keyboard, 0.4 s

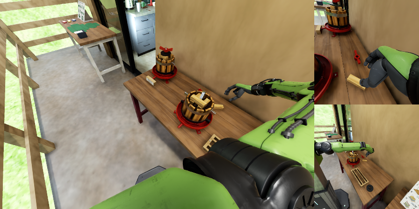R 492 537 480, -38 93 -1, -1 1 100, 43, tips 14 18 124, 24 76 126, 6 75 125, -10 40 66. Base. Head -23 53. Camera 679, 0 80 61, 100 0 0

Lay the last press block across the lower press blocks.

> f40
